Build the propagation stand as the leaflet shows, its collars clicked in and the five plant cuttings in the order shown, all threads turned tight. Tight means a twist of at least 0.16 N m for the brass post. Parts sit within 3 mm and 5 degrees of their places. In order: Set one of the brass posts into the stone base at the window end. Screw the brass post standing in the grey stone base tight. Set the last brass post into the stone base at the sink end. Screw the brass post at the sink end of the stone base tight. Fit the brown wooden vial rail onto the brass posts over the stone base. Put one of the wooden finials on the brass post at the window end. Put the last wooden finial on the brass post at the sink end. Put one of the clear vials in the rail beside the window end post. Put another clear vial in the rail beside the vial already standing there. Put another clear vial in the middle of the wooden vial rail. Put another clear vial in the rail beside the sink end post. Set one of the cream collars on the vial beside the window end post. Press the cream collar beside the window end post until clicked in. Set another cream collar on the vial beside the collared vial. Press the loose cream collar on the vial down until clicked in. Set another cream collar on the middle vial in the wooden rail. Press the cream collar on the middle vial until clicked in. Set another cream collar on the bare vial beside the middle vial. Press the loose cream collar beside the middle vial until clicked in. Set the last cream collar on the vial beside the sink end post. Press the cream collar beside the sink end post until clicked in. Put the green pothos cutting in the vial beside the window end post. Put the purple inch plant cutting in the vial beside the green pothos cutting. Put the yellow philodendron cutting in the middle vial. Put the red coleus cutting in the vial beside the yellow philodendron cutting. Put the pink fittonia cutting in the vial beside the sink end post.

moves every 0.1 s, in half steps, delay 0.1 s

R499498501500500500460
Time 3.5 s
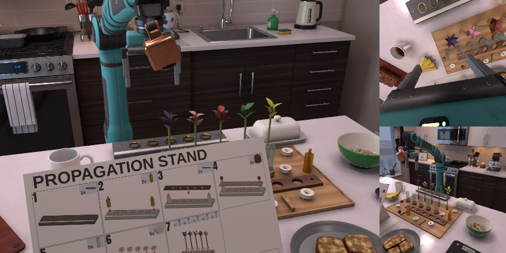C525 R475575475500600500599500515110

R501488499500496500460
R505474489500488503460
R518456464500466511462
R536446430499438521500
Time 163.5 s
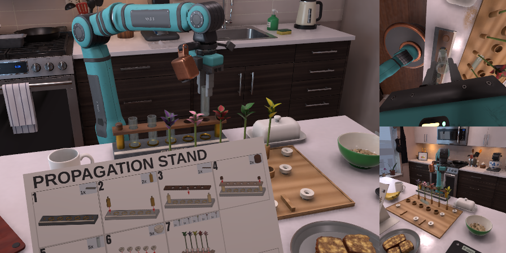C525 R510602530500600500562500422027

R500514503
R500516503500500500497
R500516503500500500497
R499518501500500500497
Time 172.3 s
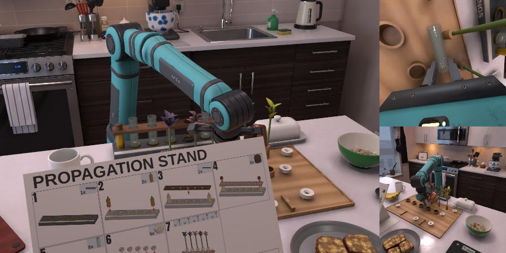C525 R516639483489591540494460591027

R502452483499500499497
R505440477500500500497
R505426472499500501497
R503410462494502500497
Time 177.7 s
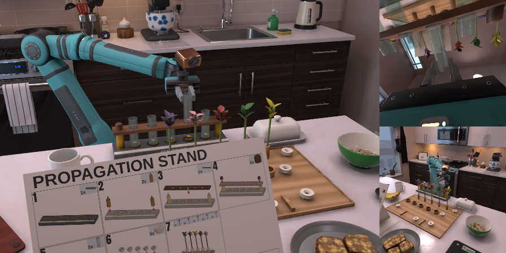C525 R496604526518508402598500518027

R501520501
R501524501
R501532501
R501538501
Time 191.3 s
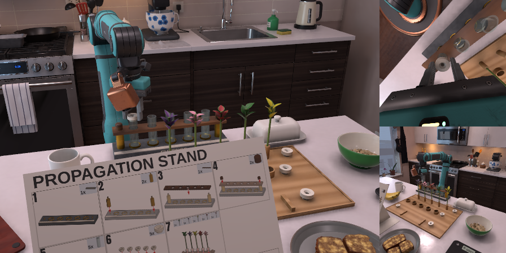C525 R454616515500600500597500474043

hold
R501490501
R501476501
R500468503
R500468503
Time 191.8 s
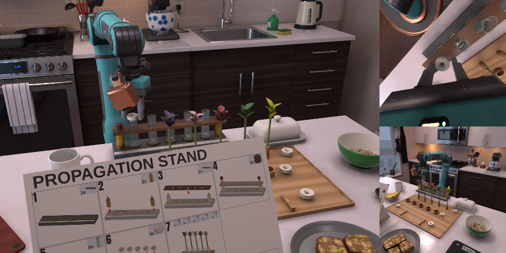C525 R454615516500600500597500474043

R500478503500500500494
hold
R499494501500500500494
hold
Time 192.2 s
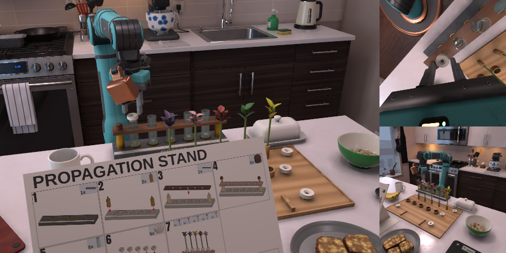C525 R454611516500600500597500474037

R499498501500500500494
hold
R500498503500500500494
hold
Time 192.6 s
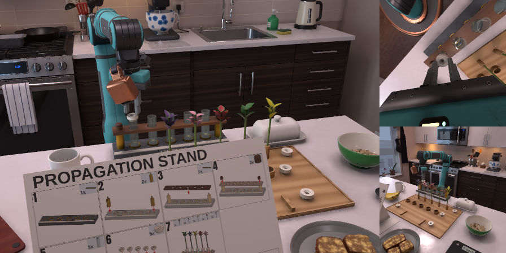C525 R454611516500600500597500474025

R500498503500500500496
hold
R500502503
R500508503
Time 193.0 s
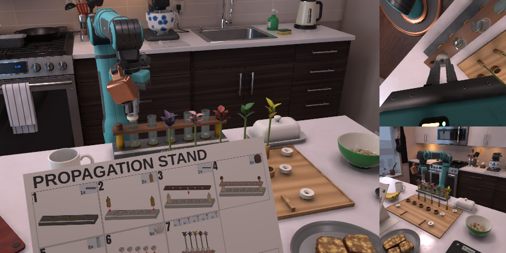C525 R454611516500600500597500474015

R500514503
R499518501
R499520501
R499520501
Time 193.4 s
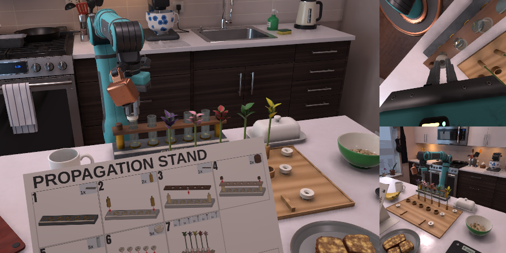C525 R454613516500600500597500474015

R500524500
R500526500
R500526500500500500500
hold
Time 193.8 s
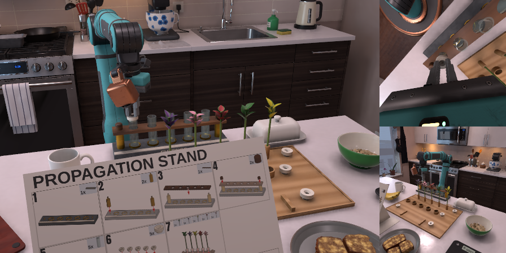C525 R454613516500600500597500474015

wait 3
R500518500
R501502499
R503468494
R508428483500500500531
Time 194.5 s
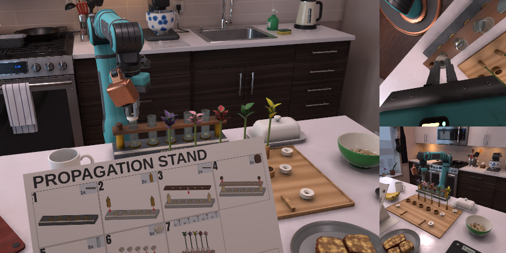C525 R454613516500600500597500474015

R520388456
R535372423500502500500
R551386386
R563410358500504500500
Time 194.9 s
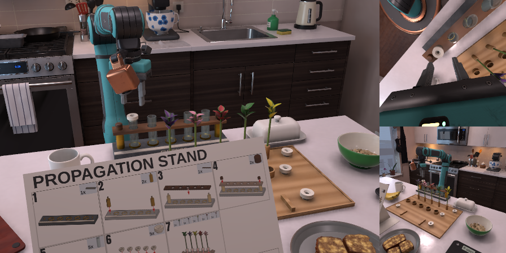C525 R456600510500600500597500474046

R570446343500504500500
R572478337500504500500
R574512336500504500500
R574540336500504500500
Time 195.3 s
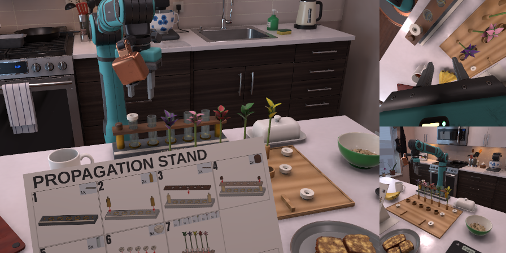C525 R466588487500600500596500472046

R572578334500504500500
R572612334499504499500
R571638338499504499500
R568650347499504499500
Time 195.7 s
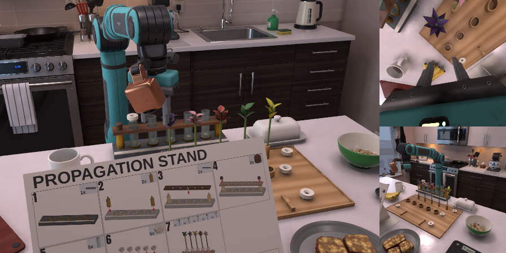C525 R478598460500600501595500470046

R558648370
R546638397
R528606436497502500500
R515570467
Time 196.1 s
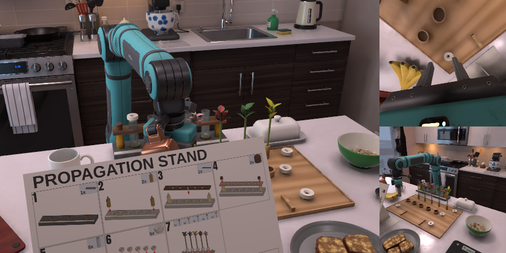C525 R488622438500600501595500469046

R504536490
hold
hold
hold
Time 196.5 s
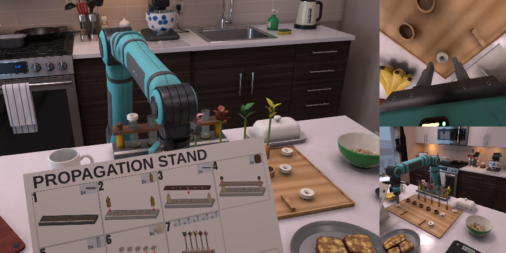C525 R490631434500600500595500468046

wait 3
R497496500
hold
hold
R497500500
R496506502501500499500
R496520502
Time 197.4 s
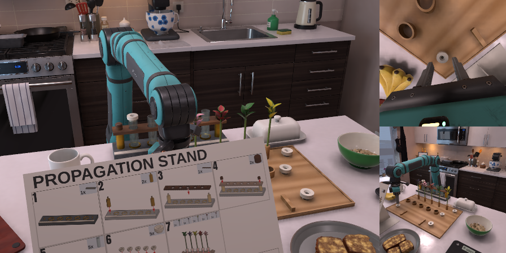C525 R489631433500600500595500468046

R496534502
R499546501
R499548501
R499538501
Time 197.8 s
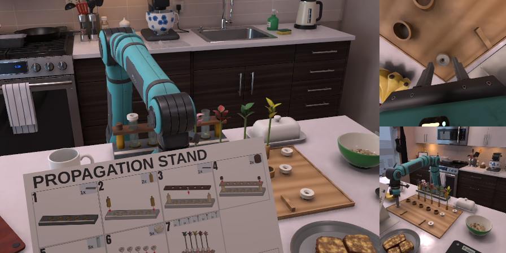C525 R489637433500600500595500468046

R499526501
hold
R499504501500500500494
hold
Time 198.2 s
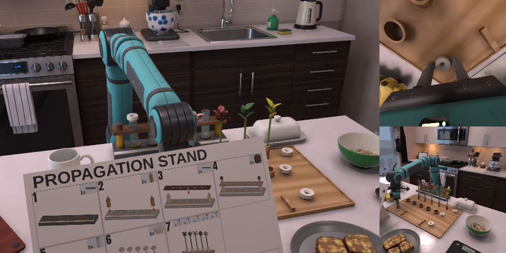C525 R489641433500600500595500468045

R499498501500500500494
hold
R497496503500500500494
hold
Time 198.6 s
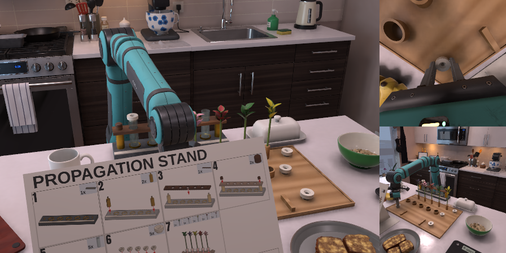C525 R489641433500600501595500468032

hold
R499498501500500500494
hold
hold
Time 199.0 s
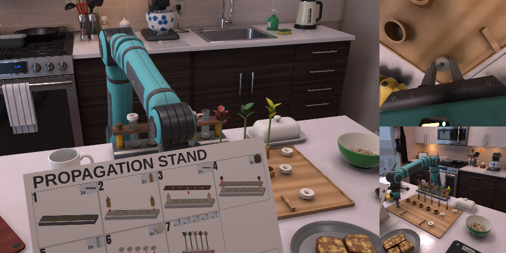C525 R489641433500600501595500468031

R499486501
R499470501
R499434501
R497398506
R486366520
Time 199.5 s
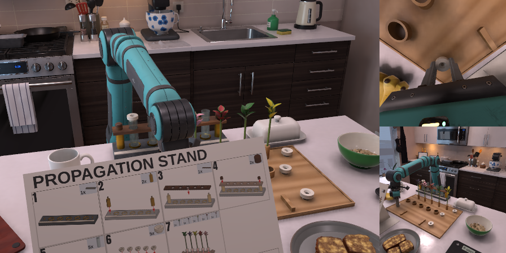C525 R489638433500600501595500468031

R473350543
R455342585499502499500
R444338623500504500500
R437338656500504500500
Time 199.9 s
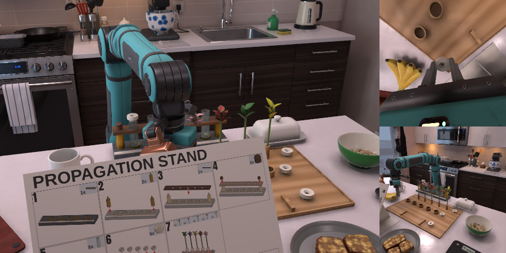C525 R486616438500600500595500468031

R438342673500504500500
R445366680501504501500
R449394684501506501500
R456438685
